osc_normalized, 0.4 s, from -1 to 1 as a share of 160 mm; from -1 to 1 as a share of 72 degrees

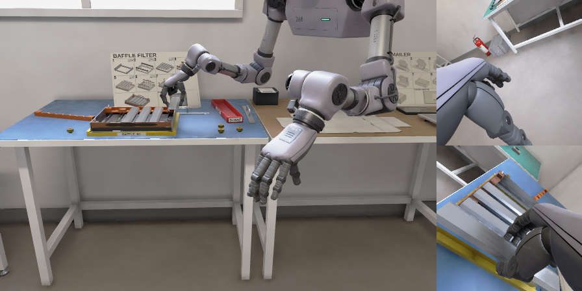R 430 -405 876, 0 0 -100, 87 -50 1, 35, tips 15 21 124, 23 71 125, 5 72 125, -12 42 56, -28 40 51. L 594 424 885, 0 0 -100, -100 0 0, 96, tips 15 12 123, 26 -105 124, 5 -106 125, -16 -106 122, -40 -102 103. Base. Camera 1065 931 1225, -51 -79 -34, -84 54 1

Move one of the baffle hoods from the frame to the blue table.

[-0.301, 0.163, -0.303, 0.000, 0.000, 0.000, 0.57, 0.000, 0.000, 0.000, 0.000, 0.000, 0.000, 0.000, 0.000, 0.000, 0.000, 0.000, 0.000, 0.000, 0.000, 0.000, 0.000, 0.000, 0.000, 0.000, 0.000, 0.000, -1.00, 0.000, 0.000, 0.000, 0.000, 0.000, 0.000, 0.000, 0.000, 0.000, 0.000, 0.000, 0.000, 0.000, 0.000, 0.000, 0.000, 0.000, 0.000]
